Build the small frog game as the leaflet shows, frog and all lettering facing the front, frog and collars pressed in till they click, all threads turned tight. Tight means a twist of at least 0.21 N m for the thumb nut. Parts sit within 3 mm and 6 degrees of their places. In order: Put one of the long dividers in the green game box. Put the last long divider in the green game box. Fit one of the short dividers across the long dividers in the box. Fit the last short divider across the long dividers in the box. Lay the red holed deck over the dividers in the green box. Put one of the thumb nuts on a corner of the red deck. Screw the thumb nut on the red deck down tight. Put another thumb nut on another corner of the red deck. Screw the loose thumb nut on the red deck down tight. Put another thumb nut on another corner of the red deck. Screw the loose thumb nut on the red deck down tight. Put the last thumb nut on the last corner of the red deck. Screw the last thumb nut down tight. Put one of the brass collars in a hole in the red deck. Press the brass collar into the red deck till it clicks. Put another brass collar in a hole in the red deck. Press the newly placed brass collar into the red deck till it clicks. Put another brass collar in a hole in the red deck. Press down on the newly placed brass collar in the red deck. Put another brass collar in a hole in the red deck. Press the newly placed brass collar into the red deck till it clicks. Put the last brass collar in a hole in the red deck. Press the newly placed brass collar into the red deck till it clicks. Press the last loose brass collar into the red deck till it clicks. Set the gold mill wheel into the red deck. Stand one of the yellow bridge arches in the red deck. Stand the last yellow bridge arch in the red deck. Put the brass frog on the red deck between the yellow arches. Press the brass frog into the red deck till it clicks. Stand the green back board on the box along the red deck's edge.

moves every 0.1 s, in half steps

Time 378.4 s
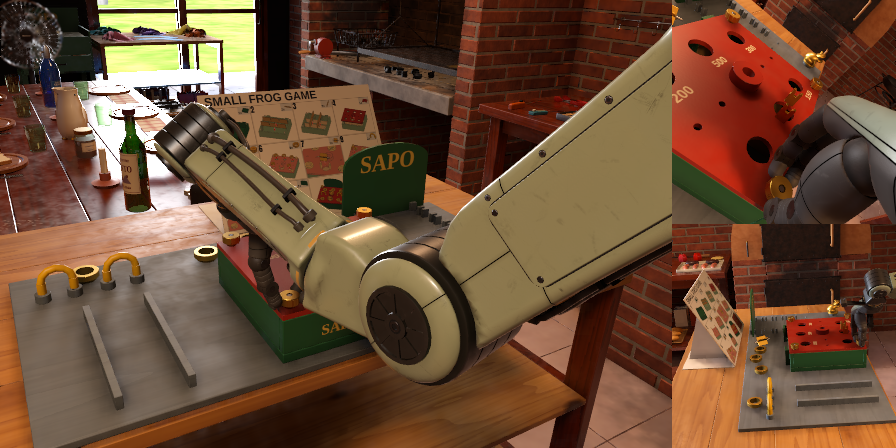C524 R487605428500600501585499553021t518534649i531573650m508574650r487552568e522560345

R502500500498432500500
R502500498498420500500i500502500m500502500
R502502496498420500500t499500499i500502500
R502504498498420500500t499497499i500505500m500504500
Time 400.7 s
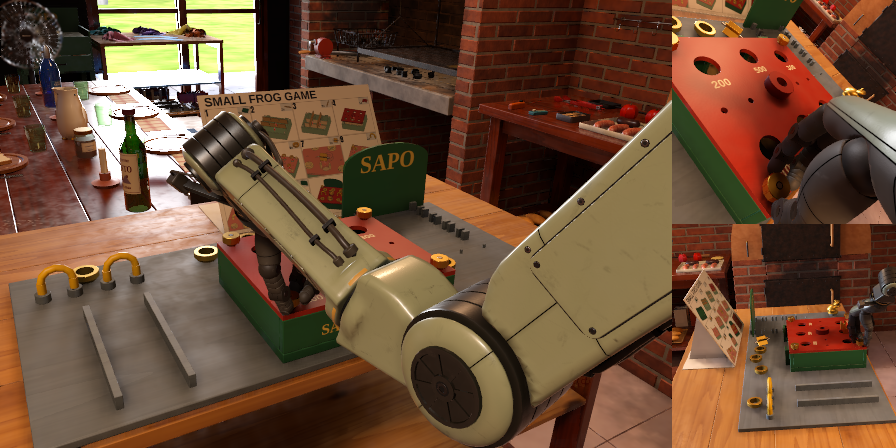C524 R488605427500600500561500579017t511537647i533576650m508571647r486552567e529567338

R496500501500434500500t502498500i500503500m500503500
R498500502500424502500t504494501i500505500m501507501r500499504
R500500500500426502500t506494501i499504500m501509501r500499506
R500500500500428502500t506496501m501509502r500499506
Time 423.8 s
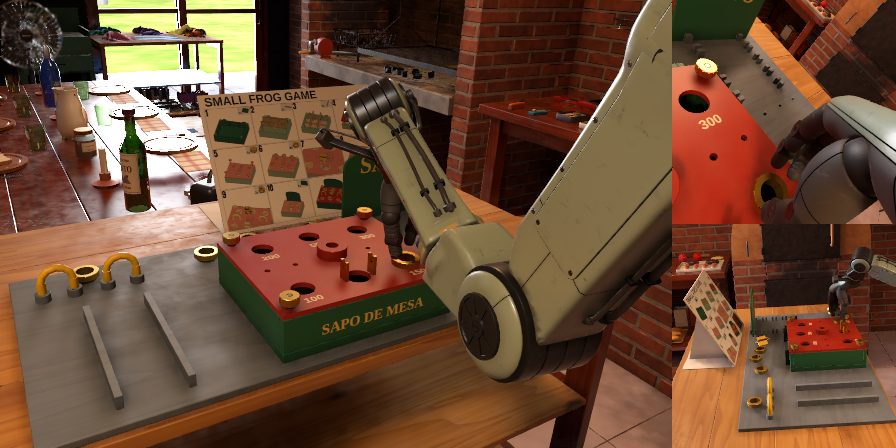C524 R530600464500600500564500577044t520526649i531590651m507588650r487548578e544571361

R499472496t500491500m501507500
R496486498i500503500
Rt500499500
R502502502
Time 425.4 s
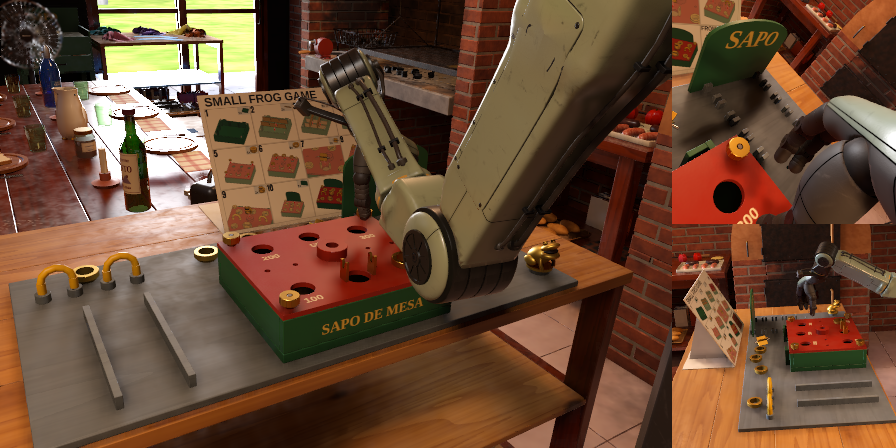C524 R520596495500600500564500577058t520518649i531594650m508595650r487548580e533570393

B530500500
B518500500
hold
hold
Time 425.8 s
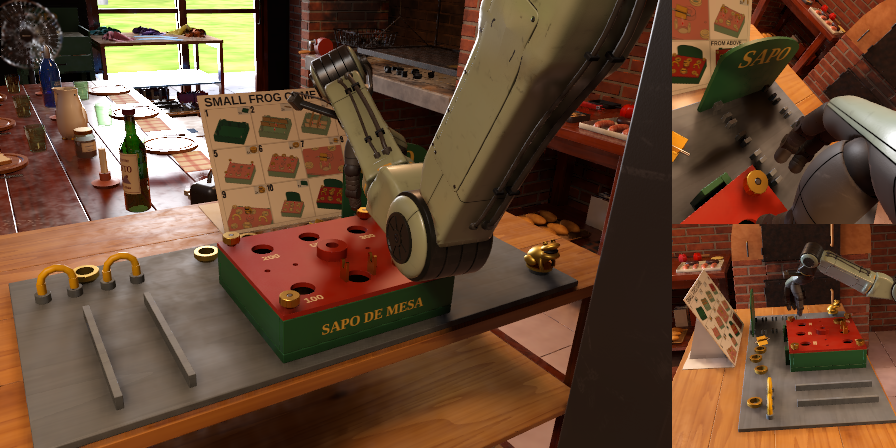C524 R517597504500600500564500577058t520518649i531594650m508595650r487548580e531570402

hold
hold
hold
hold
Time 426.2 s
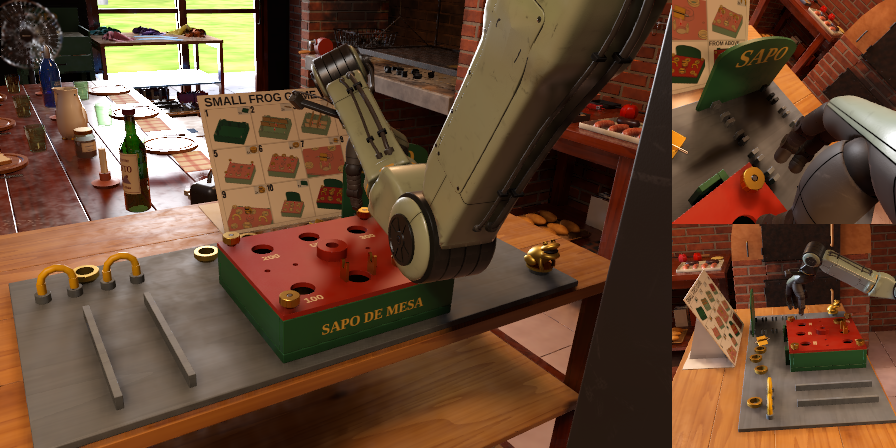C524 R518596503500600500564500577058t520518649i531594650m508595650r487548580e531570402

hold
hold
hold
hold
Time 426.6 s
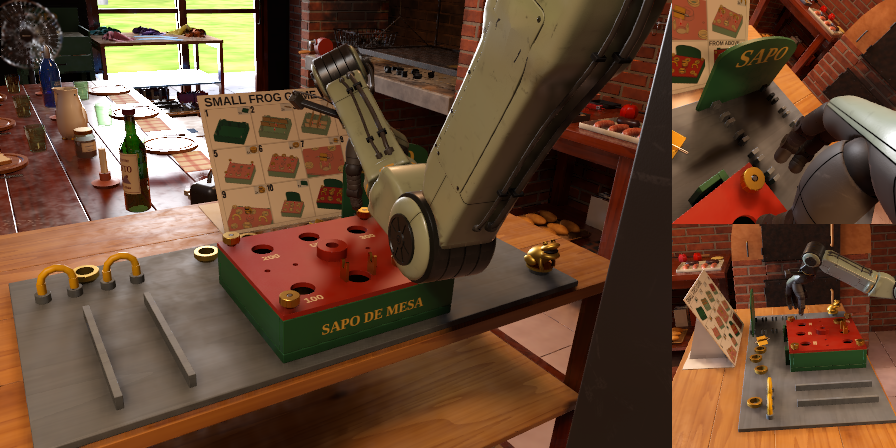C524 R518596503500600500564500577058t520518649i531594650m508595650r487548580e531570402

R483508510500494500500
R461512519500486500500
R442516529500478500500
R429522535500474500500
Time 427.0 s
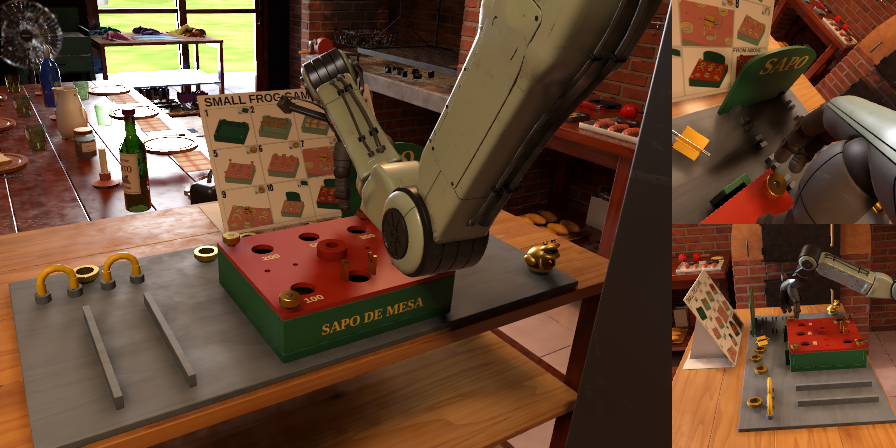C524 R510599507500600500556500583058t520518649i531594650m508595650r487548580e529569404

R422524538500472500500
R420524540502470500500
R420526540502470502500
R419526538502470502500
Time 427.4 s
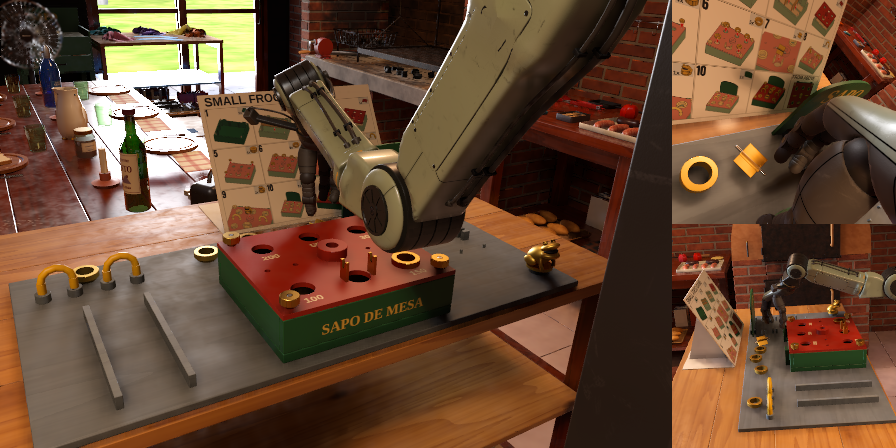C524 R493605515501600499536501593058t520518649i531594650m508595650r487548580e523564410

R425522537502468502500
R435524532502470502500
R455538520502482502500
R476548511
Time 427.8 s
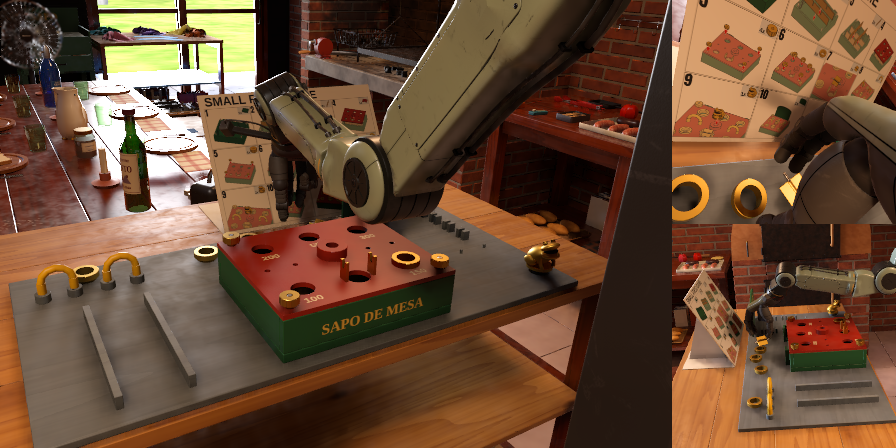C524 R479611522501600499517501599058t520518648i531594650m508595650r487548580e518558416

R491542505
R500532502
R502518500
hold
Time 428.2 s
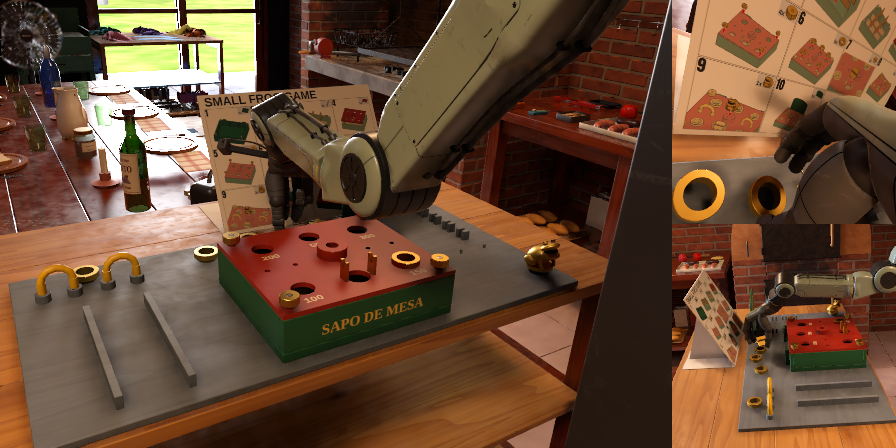C524 R477619523500600499517500599058t520518649i531594650m508595650r487548580e517558416

hold
hold
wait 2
R502500500
hold
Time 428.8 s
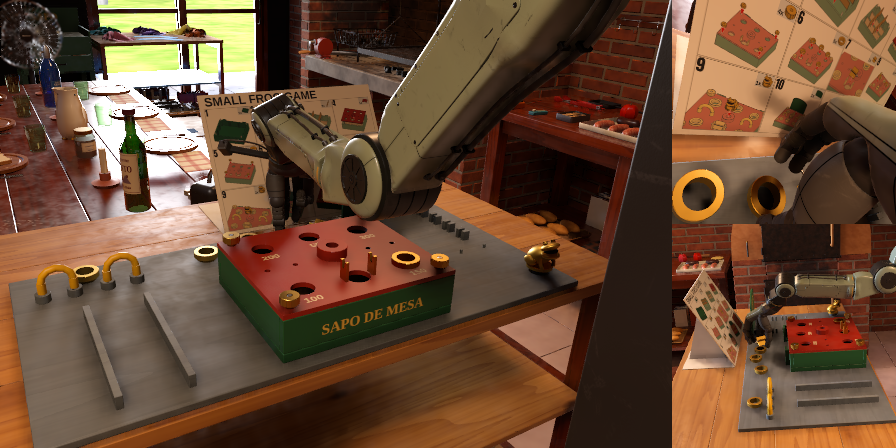C524 R478619523500600500517500599058t520518648i531594650m508595650r487548580e517558416

hold
hold
R500510498t500504500i500496500m500496500
R501520496t500505500i500495500m500495500
R500522498t500505500i500494500m500495500
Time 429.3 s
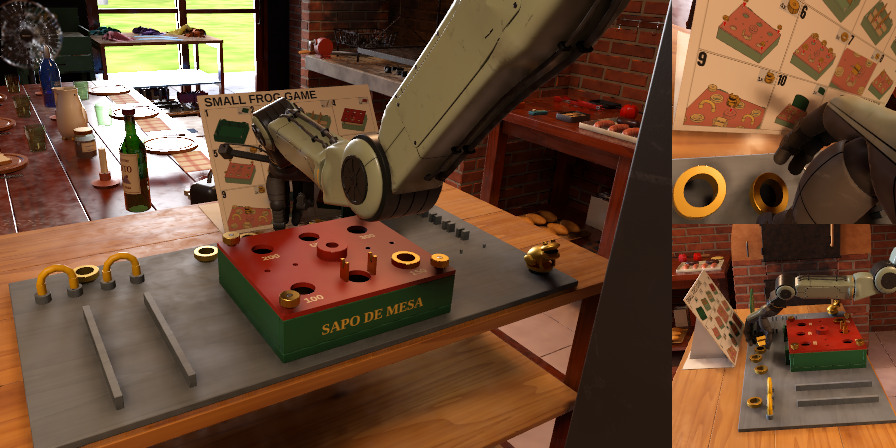C524 R478621522500600500517500599052t520521649i531591650m508592650r487548580e517558416

R500520500t500504500i500494500m500495500
R500516500t500504500i500494500m500495500
R500510500502500500500i500494500m500495500
Rt500504500i500499500m500495500
